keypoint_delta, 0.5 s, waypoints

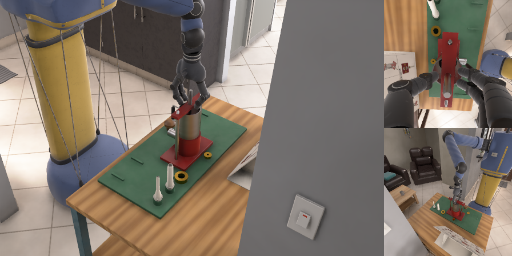R 35 903 1272, 1 100 1, -82 0 57, 41, tips 0 -32 176, 15 31 177, -15 31 177. Base. Camera 2030, 3 63 78, 100 -5 0

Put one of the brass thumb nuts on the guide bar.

R532423552503501497496501502t500498501i500501501m500501501 B500500500
